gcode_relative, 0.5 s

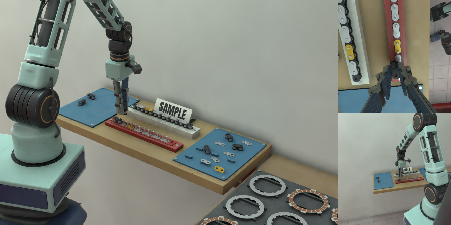R 478 -82 956, 0 0 -100, -98 21 0, 17. Base. Camera -1154 -693 1846, 85 23 -47, 26 -97 0

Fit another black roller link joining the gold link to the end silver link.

G91 G1 X-16.1 Y-15.0 Z-9.5 A0.1 B-0.3 C-8.8 S11.1
